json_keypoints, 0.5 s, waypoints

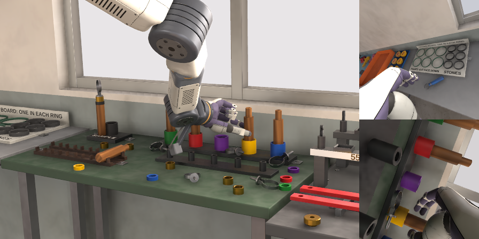R 392 -745 872, -8 -92 -39, 100 -9 0, 35, tips 15 22 124, 23 72 125, 6 72 126, -10 41 61, -22 40 57. L 610 -5 1147, 0 0 -100, -100 0 0, 96, tips 15 12 123, 21 -106 124, 4 -106 125, -13 -107 122, -28 -104 102. Base. Camera -955 -277 1220, 95 -21 -22, -23 -97 -3
{"right": {"points": [401.2, -635.1, 918.0, 364.0, -743.0, 871.8, 419.2, -747.8, 871.6], "thumb": [15.2, 21.6, 124.2], "index": [23.5, 71.6, 124.9], "middle": [6.1, 72.4, 125.5], "ring": [-10.2, 41.3, 61.4], "little": [-21.6, 40.1, 56.7]}, "left": {"points": [609.7, -5.0, 1266.9, 551.6, -5.0, 1147.0, 667.6, -5.1, 1146.9], "thumb": [15.0, 12.0, 123.1], "index": [21.1, -105.6, 124.2], "middle": [4.0, -106.2, 125.3], "ring": [-12.6, -106.9, 121.5], "little": [-28.2, -104.4, 102.2]}, "base": [0.0, 0.0, 0.000]}

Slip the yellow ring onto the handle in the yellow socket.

{"right": {"points": [405.7, -525.0, 977.0, 376.2, -614.1, 897.3, 431.9, -613.0, 895.0], "thumb": [15.4, 21.5, 124.2], "index": [23.4, 72.1, 124.9], "middle": [6.0, 72.7, 125.5], "ring": [-10.1, 41.1, 65.4], "little": [-21.4, 38.8, 59.5]}, "left": {"points": [609.4, -4.6, 1267.1, 551.4, -4.7, 1147.1, 667.4, -4.8, 1147.1]}}
